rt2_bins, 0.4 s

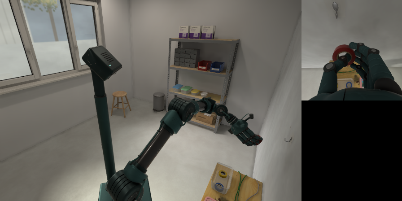R 765 132 509, 58 -62 -53, -71 -70 5, 5, tips 0 -10 143, 35 2 145, 12 14 147, -12 13 147, -35 2 145. Camera 50 -493 1095, 15 90 -41, 99 -17 0

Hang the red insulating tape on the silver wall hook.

0 133 111 172 107 108 128 255 128 128 128 128 128 128 128 128 128 128 128 128 128 128 128
